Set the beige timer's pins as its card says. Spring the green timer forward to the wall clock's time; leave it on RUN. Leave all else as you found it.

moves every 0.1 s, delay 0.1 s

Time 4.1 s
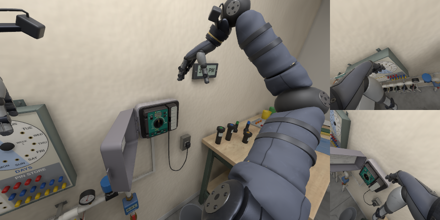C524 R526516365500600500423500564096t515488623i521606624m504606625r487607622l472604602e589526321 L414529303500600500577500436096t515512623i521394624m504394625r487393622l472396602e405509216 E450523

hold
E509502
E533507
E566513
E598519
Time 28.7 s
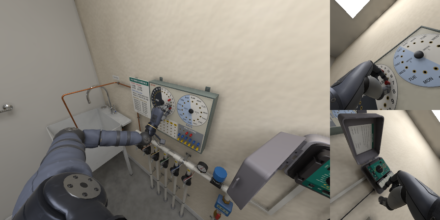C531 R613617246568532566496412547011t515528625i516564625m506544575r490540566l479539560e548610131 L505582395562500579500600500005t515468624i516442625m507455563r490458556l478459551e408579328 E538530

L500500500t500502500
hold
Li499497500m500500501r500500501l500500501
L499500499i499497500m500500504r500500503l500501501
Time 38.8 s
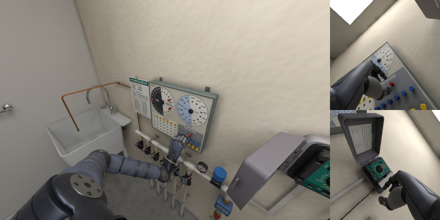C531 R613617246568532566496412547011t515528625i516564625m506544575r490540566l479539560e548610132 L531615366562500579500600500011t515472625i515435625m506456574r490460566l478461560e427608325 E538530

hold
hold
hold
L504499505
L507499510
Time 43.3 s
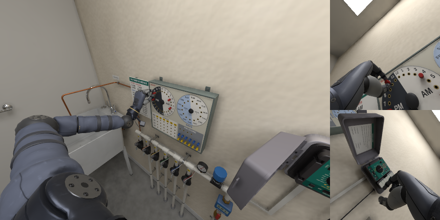C531 R613617246568532566496412547011t515528625i516564625m506544575r490540566l479539560e548610131 L481563407562500578500600500000t515463624i516441625m507455563r490457556l478459551e396561320 E538530

L508500509
L509501511
L507501509
L504500505t502492498i501508498
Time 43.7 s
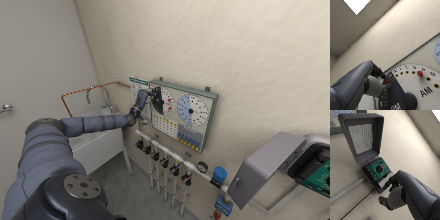C531 R613617246568532566496412547011t515528625i516564625m506544575r490540566l479539560e548610131 L484563411562500578500600500000t515463624i516441625m507455563r490457556l478459551e399565323 E538530

L502500502t500497499i500503499
L501500501t500501500i500499500
Lt500502500i500498500
L501500502t500503500i500497500
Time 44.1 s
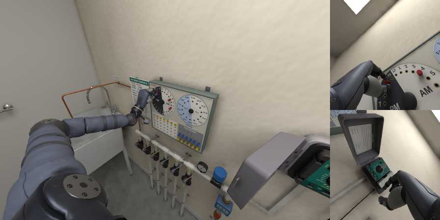C531 R613617246568532566496412547011t515528625i516564625m506544575r490540566l479539560e548610132 L485563411562500578500600500003t515465624i516440625m507455563r490457556l478459551e400566323 E538530

Lt500504500i500496500
Li500495500
Lt500503500i499496500
Lt500503500i499497500
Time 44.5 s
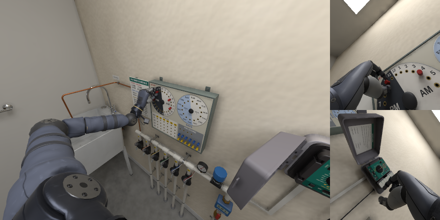C531 R613617246568532566496412547011t515528625i516564625m506544575r490540566l479539560e548610132 L485563411562500578500600500008t515468624i516436625m507455563r490457556l478459551e400566323 E538530

hold
L501500501
hold
Lt501502500m500502511r500503510l501502509
Lt500497499i500502499l501502508
Lt501492498i501507498m500501506r500501505l500501504
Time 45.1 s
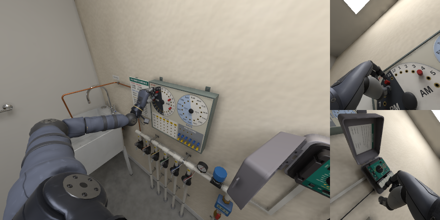C531 R613617246568532566496412547011t515528625i516564625m506544575r490540566l479539560e548610132 L485563412562500578500600500010t515470624i515435625m507456566r490458558l479460553e400566323 E538530

L498500496t501489498i501510498m500500497r500500497l500500498
L491500487t501492498m500500497r500500497
L488505479i500504499m500500497r500500497l501499498
L493515475t500497499i500502499m500500497r500500497l501499498
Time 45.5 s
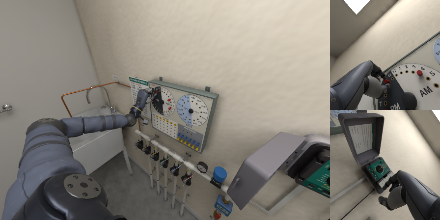C531 R613617246568532566496412547011t515528625i516564625m506544575r490540566l479539560e547610131 L483564408562500578500600500000t516464623i516440624m507457569r490460561l479461556e397562320 E538530

L505526475t500499500i500501500m500500497l501499498
L517536479t500501501i500499501m500499498r500499498l500499498
L525543481t500502501i500499501m500499500r500498500
L526544481m500500502r500499502l500501501
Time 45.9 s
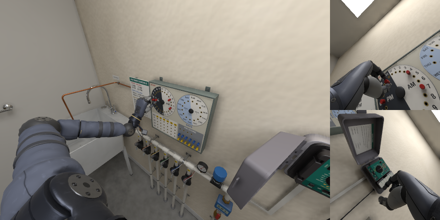C531 R613617246568532566496412547011t515528625i516564625m506544575r490540566l479539560e548610132 L486576398562500578500600500002t515465623i516439625m507456566r490459559l479459553e399567322 E538530

L525543480t500504500i500499500m500500503l500501502
L525543479m499500503r500501503l500501503
L525543480i500499500m499500503e520535506
L525544481500500500500t500503501i499498501m500500505r500501505l501501504e521535504
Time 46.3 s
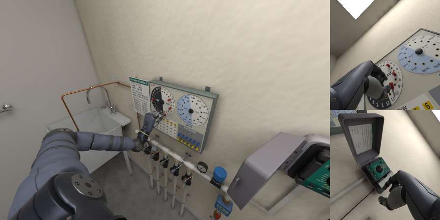C531 R613617246568532566496412547011t515528625i516564625m506544575r490540566l479539560e548610132 L498595389562500579500600500007t515469624i516437625m506456569r490459562l478460556e406583325 E538530

L526543481m500501504r500501503l501501503e522536501
L525544480m500500502l500500502e523537498
L524540482m500500501r500500501e524534497
L522535485e523529496
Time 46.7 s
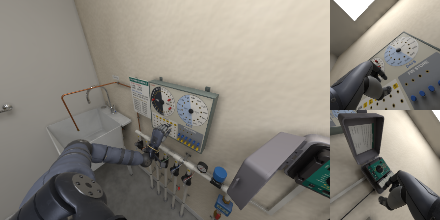C531 R613617246568532566496412547011t515528625i516564625m506544575r490540566l479539560e548610131 L507613381562500579500600500010t515471625i515435626m506457574r490460565l479461559e413595325 E538530

L518526492e520522497
L514515500
L509506504
hold
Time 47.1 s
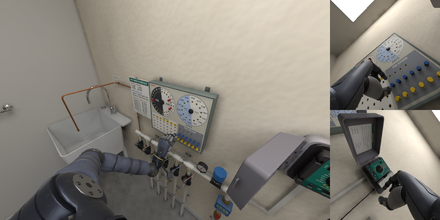C531 R613617246568532566496412547011t515528625i516564625m506544575r490540566l479539560e548610131 L515624378562500579500600500010t515471625i515435626m506457574r490460566l478461559e422605324 E538530

hold
hold
hold
hold
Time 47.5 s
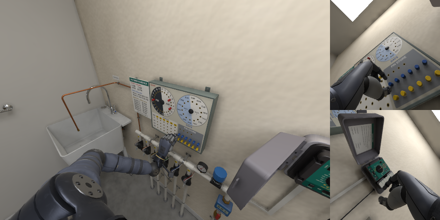C531 R613617246568532566496412547011t515528625i516564625m506544575r490540566l479539560e548610132 L516625379562500578500600500010t515471625i515435626m506457574r490460566l478461559e423606324 E538530

hold
L499500500
hold
hold
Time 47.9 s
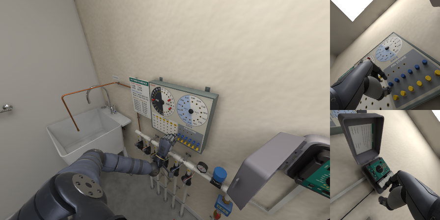C531 R613617246568532566496412547011t515528625i516564625m506544575r490540566l479539560e548610131 L516625379562500578500600500010t515471625i515435626m506457574r490460566l478461559e423606324 E538530

hold
hold
hold
hold
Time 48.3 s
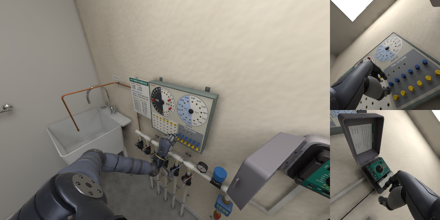C531 R613617246568532566496412547011t515528625i516564625m506544575r490540566l479539560e548610131 L516625379562500578500600500010t515471625i515435626m506457574r490460566l478461559e423606324 E538530

hold
hold
hold
hold
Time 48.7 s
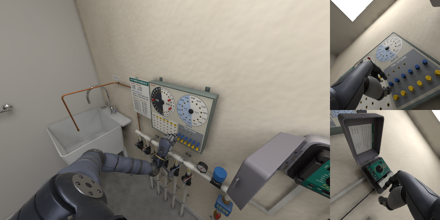C531 R613617246568532566496412547011t515528625i516564625m506544575r490540566l479539560e548610131 L516625379562500578500600500010t515471625i515435626m506457574r490460566l478461559e423606324 E538530

hold
hold
hold
E499509
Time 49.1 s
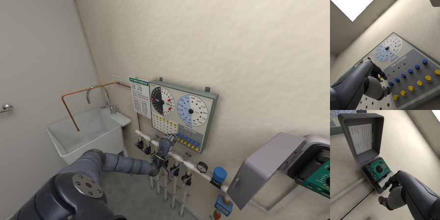C531 R613617246568532566496412547011t515528625i516564625m506544575r490540566l479539560e548610131 L516625379562500578500600500010t515471625i515435626m506457574r490460566l478461559e423606324 E538530

E497532
E494561
E492582
E492584
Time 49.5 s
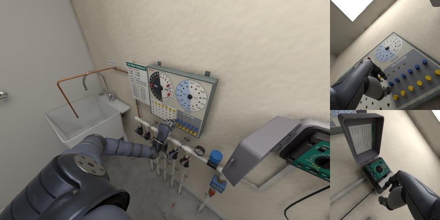C543 R612613250566532568495412547011t515528625i516564625m506544575r490540566l479539560e550605134 L513620381560500580500600500010t515471625i515435626m506457574r490460566l478461559e421601324 E537542

E494564
hold
hold
hold
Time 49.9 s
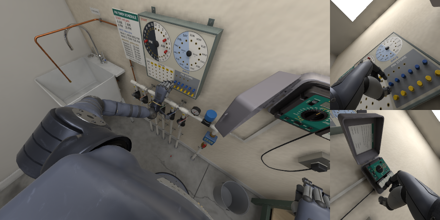C555 R612609255565532569495412547011t515528625i516564625m506544575r490540566l479539560e551601138 L510616383559500581500600500010t515471625i515435626m506457574r490460566l478461559e419597325 E536554

hold
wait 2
L500500499499499499500t500499500
L499500497496496495500t500505500i500495500
L498499495492492492500
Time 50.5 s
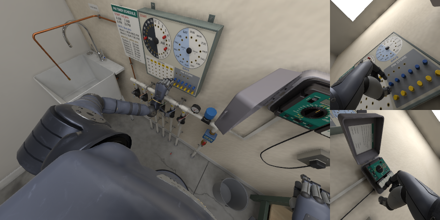C555 R612609255565532569494412547011t515528625i516564625m506544575r490540566l479539560e552601138 L510616384558500581501600499010t515471625i515435626m506457574r490460566l478461559e419597325 E536555

L496500493490490490500
L493501490489490490500
L490501486489490490500
L487501483490491490500
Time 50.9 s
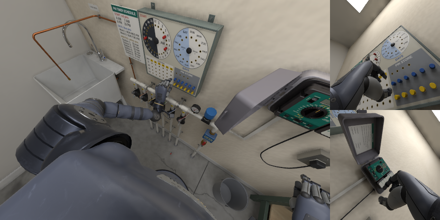C555 R612609255565532569495412547011t515528625i516564625m506544575r490540566l479539560e551601138 L507616380546506589517597485017t515476625i515431626m506457574r490460566l478461559e419602320 E536555

L484502481490491489500e496507491
L482503479490490489500e496507491
L481505478489490490500
L481508479489490490500
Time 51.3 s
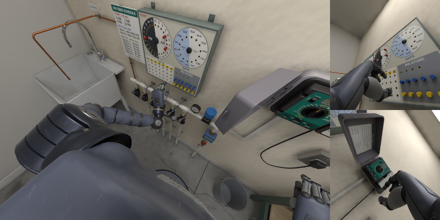C555 R612608255565532569494412547011t515528625i516564625m506544575r490540566l479539560e551601138 L499617371534514593536590474017t515476625i515431626m506457574r490460566l478461559e417605316 E536555

L481512480490490490500e497514478
L481515482490490490500e496519469
L481518485490490490500e497520464
L483520487490490490500e499520463
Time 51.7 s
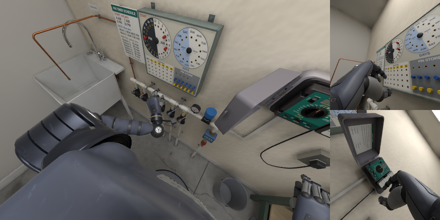C555 R612608255565532569495412547011t515528625i516564625m506544575r490540566l479539560e551601138 L491623364525523594551580467017t515476625i515431626m506457574r490460566l478461559e416610307 E536555

L484522489490490490500e502519462
L485524492490490489500e505519460
L486526494490491489500e507516464
L487527495489491490500
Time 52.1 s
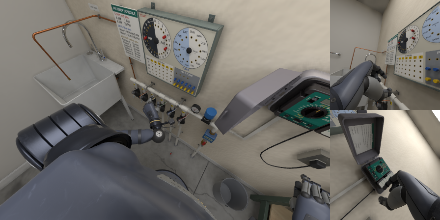C555 R612608255565532569494412547011t515528625i516564625m506544575r490540566l479539560e552601138 L483634359515536592570563465017t515476625i515431626m506457574r490460566l478461559e417620287 E536555

L488527496489490490500
L488527496489490490500
L488527496489490490500
L487526496490490490500
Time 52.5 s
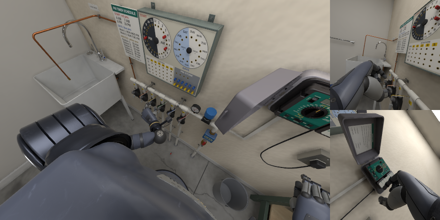C555 R612608255565532569495412547011t515528625i516564625m506544575r490540566l479539560e551601138 L477647356508549587583545467017t515476625i515431626m506457574r490460566l478461559e421623280 E536555

L487526497490491490500
L488525497489491490500
L489522497489490490500e505503494
L491519497489490490500
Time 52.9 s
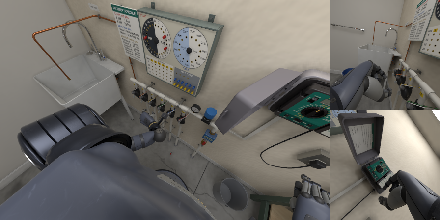C555 R612608255565532569495412547011t515528625i516564625m506544575r490540566l479539560e551601138 L472658355505561579593526474017t515476625i515431626m506457574r490460566l478461559e423625276 E536555

L493515499489491490500
L494512499489491490500e510505489
L495508500489490490500e516507484
L497505500490491490500e519508484
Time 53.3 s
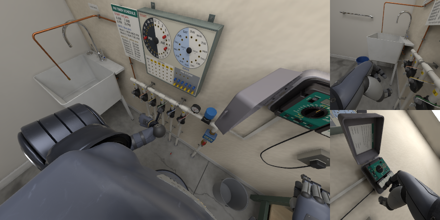C555 R612608255565532569495412547011t515528625i516564625m506544575r490540566l479539560e551601138 L469665354504571570598510484017t515476625i515431626m506457574r490460566l478461559e425626273 E536555

L499502500494495494500e513505491
hold
hold
hold
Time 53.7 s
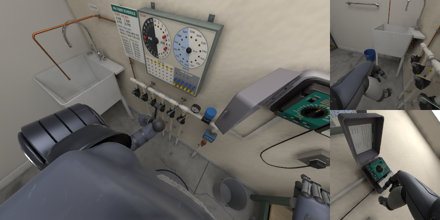C555 R612608255565532569495412547011t515528625i516564625m506544575r490540566l479539560e551601138 L468666353505577564600500492017t515476625i515431626m506457574r490460566l478461559e430628269 E536555

B498500496
B491500486
B482500470
R499499496 L500498498 B474501454
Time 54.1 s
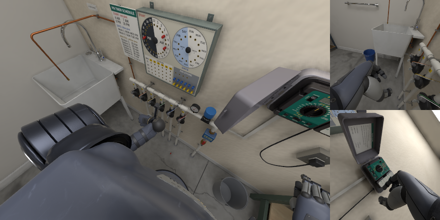C556 R612608255565533569495412547011t515528625i516564625m506544575r490540566l479539560e551601137 L468667353505577564600500492017t515476625i515431626m506457574r490460566l478461559e430628268 E536555

B467502442
B462502435
R499499499500501500500 B460502432
B460503431
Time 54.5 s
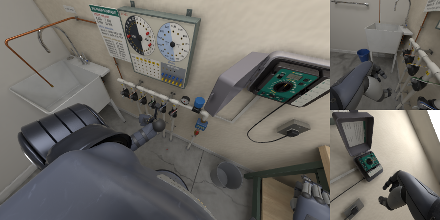C555 R612608255565532569495412547011t515528625i516564625m506544575r490540566l479539560e547601135 L468666354505577564600500491017t515476625i515431626m506457574r490460566l478461559e430629269 E536555

L500501501 B462502435
B467502445
B473501455
L500501501 B481501468
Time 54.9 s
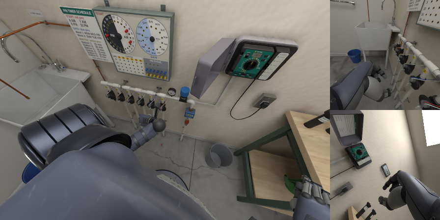C555 R612608255565532568495412546011t515528625i516564625m506544575r490540566l479539560e549601137 L469666354505577564600500491017t515476625i515431626m506457574r490460566l478461559e431629270 E536555

R501501503 B490501484
R500501504 L499501502
hold
R501500502500499500500
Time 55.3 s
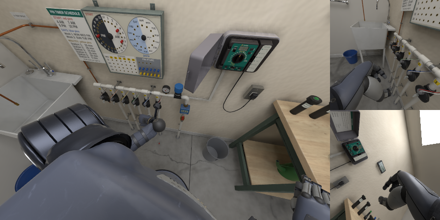C555 R612608255565532568495412547011t515528625i516564625m506544575r490540566l479539560e551601139 L468666354505577564600500491017t515476625i515431626m506457574r490460566l478461559e431629269 E536555

hold
hold
hold
hold
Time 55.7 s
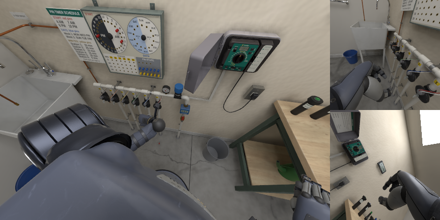C555 R612608255565532569494412546011t515528625i516564625m506544575r490540566l479539560e552601138 L468666354505577564600500491017t515476625i515431626m506457574r490460566l478461559e431629269 E536555

B500500500
R500501500 L500501500
R500503500e500503500 L500503500e500503500
R500506500e500507500 L500506500e500507500
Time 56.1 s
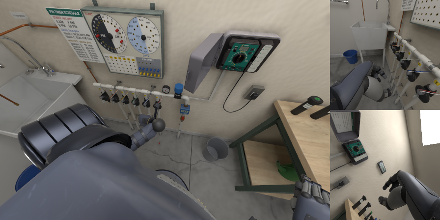C556 R612608255565532569495412546011t515528625i516564625m506544575r490540566l479539560e551601138 L468666354505577564600500491017t515476625i515431626m506457574r490460566l478461559e430628269 E536555

R500510500e500511500 L500510500e500511500
R500513500e500513500 L500513500e500514500
R500516500e500516500 L500516500e500516500
R500519500e500519500 L500518500e500519500
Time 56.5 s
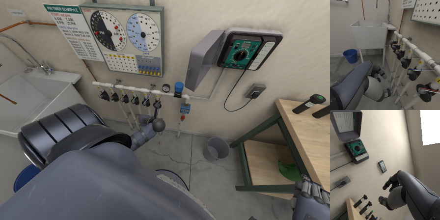C555 R612608255565532569494412546011t515528625i516564625m506544575r490540566l479539560e552602138 L468667354505577564600500491017t515476625i515431626m506457574r490460566l478461559e431629269 E536555

R500521500e500521500 L500521500e500521500
R500524500e501521500 L500524500e500521500
R500525500e501521500 L500526500e501521499
R500524500e501521500 L500524500e501521499
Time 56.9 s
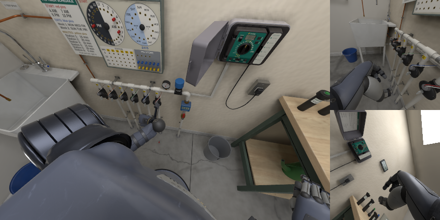C555 R612610255565532569495412547011t515528625i516564625m506544575r490540566l479539560e552602138 L468668354505577564600500491017t515476625i515431626m506457574r490460566l478461559e431630269 E536555

R500520500e500521500 L500520500e500521500
R500520500e500521500 L500520500e499521500
R500521500e500521500 L500521500e500521500
R500521500e500521500 L500521500e500521500
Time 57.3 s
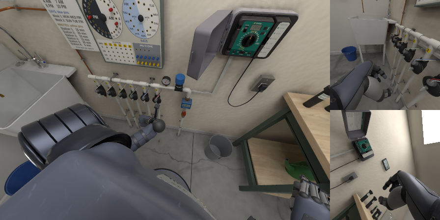C555 R612610255565532569495412546011t515528625i516564625m506544575r490540566l479539560e552602138 L468668354505577564600500491017t515476625i515431626m506457574r490460566l478461559e431630269 E536555

R500521500e500521500 L500521500e500521500
R500520500e499521500 L500520500e499521500
R500520500e500521500 L500520500e500521500
R500519500e500521500 L500520500e500521500
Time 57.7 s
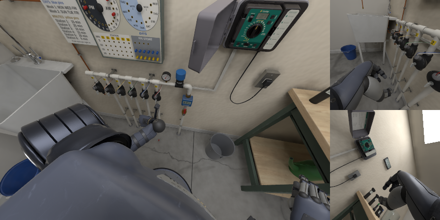C555 R612610255565532569494412546011t515528625i516564625m506544575r490540566l479539560e552602138 L468668354505577564600500491017t515476625i515431626m506457574r490460566l478461559e431630269 E536555

R500521500e500521500 L500521500e500521500
R500521500e499521500 L500520500e499521500
R500521500e500521500 L500521500e500521500
R500520500e500521500 L500521500e500521500
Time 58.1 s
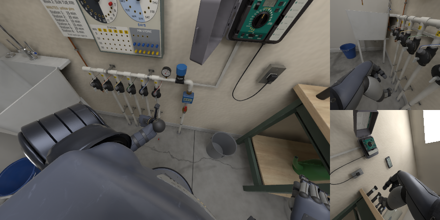C555 R612610255565532569494412546011t515528625i516564625m506544575r490540566l479539560e552602138 L468668354505577564600500491017t515476625i515431626m506457574r490460566l478461559e431630269 E536555

R500520500e500521500 L500520500e500521500
R500521500e500521500 L500521500e500521500
R499521500e500521500 L500521500e500521500
R499522500e500521500 L500522500e500521500
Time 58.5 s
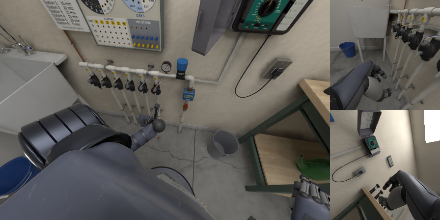C555 R612610255565532569495412546011t515528625i516564625m506544575r490540566l479539560e552601138 L468668354505577564600500491017t515476625i515431626m506457574r490460566l478461559e431629269 E536555

R500521500e500521500 L500521500e500521500
R500521500e500521500 L500521500e500521500
R500520500e500521500 L500520500e500521500
R500521500e500521500 L500521500e500521500
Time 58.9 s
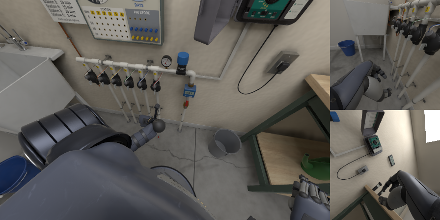C555 R612610255565532569494412546011t515528625i516564625m506544575r490540566l479539560e552602138 L468668354505577564600500491017t515476625i515431626m506457574r490460566l478461559e431630269 E536555

R500520500e500521500 L500520500e500521500
R500520500e500521500 L500520500e500521500
R500521500e500521500 L500521500e500521500
R500521500e500521500 L499521500e500521500
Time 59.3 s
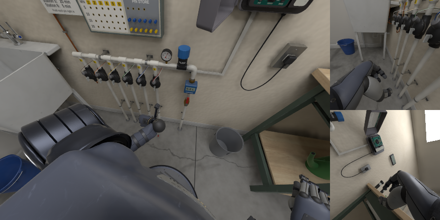C555 R612610255565532569494412546011t515528625i516564625m506544575r490540566l479539560e552602138 L468668354505577564600500491017t515476625i515431626m506457574r490460566l478461559e431630269 E536555

R500522500e500521500 L500522500e500521500
R500521500e500521500 L500521500e500521500
R500520500e500521500 L500520500e500521500
R500520500e500521500 L500520500e500521500
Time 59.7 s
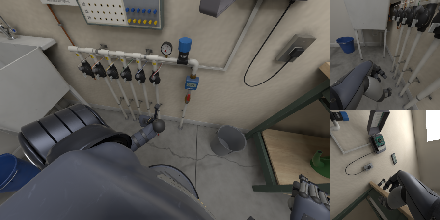C555 R612610255565532569494412546011t515528625i516564625m506544575r490540566l479539560e552601138 L468668354505577564600500491017t515476625i515431626m506457574r490460566l478461559e431629269 E536555

R500521500e500521500 L500521500e500521500
R500521500e500521500 L500521500e500521500
R500521500e500521500 L500521500e500521500
R500520500e500521500 L500520500e500521500
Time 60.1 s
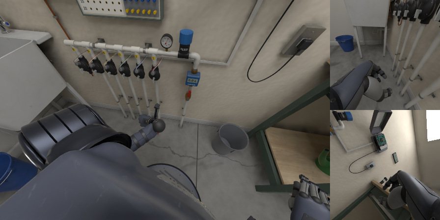C555 R612610255565532569494412546011t515528625i516564625m506544575r490540566l479539560e552602138 L468668354505577564600500491017t515476625i515431626m506457574r490460566l478461559e431630269 E536555

R500519500e499521500 L500519500e499521500
R500516500e499521500 L500516500e499520501
R500513500e499517500 L500513500e499517501
R500510500e499512500 L500510500e500512500
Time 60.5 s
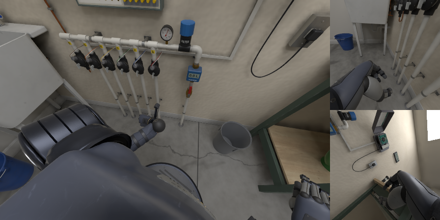C555 R612609255565532569494412546011t515528625i516564625m506544575r490540566l479539560e552601138 L468667354505577564600500491017t515476625i515431626m506457574r490460566l478461559e431629269 E536555

R500507500e500507500 L500507500e500507500
Re500503500
hold
hold
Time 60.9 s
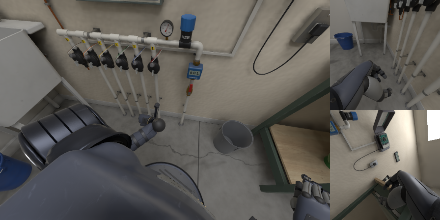C555 R612608255565532569494412546011t515528625i516564625m506544575r490540566l479539560e551601138 L468666354505577564600500491017t515476625i515431626m506457574r490460566l478461559e430629269 E536555

hold
R500502500 L500502500
R500506500e500505500 L500506500e500505500
R500511500e500511500 L500511500e500511500
R500515500e500516500 L500515500e500516500
